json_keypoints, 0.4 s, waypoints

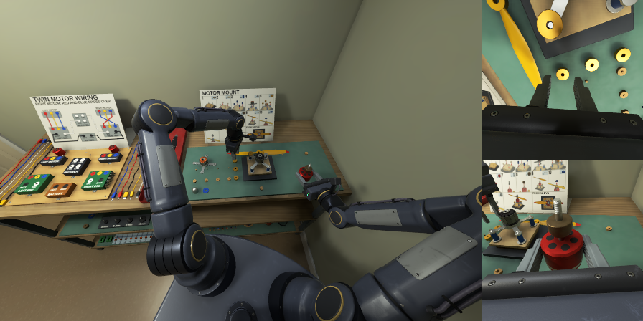R 504 -99 132, 78 57 -26, 59 -81 0, 57. L 544 242 74, 0 0 -100, -100 -1 0, 34. Base. Head 20 52. Camera 45 26 716, 58 21 -79, 35 -94 0
{"right": {"points": [410.3, -167.6, 163.2, 481.2, -68.1, 132.0, 526.7, -130.7, 132.0]}, "left": {"points": [543.9, 241.7, 194.4, 516.6, 241.5, 74.4, 571.0, 242.0, 74.3]}, "base": [0.0, 0.0, 0.000], "head": [0.352, 0.901]}

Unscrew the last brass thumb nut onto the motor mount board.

{"right": {"points": [410.1, -167.8, 163.7, 484.0, -72.3, 132.7, 523.6, -126.8, 132.6]}, "left": {"points": [552.1, 210.7, 249.6, 534.8, 231.8, 129.6, 569.2, 189.6, 129.5]}, "head": [0.350, 0.901]}
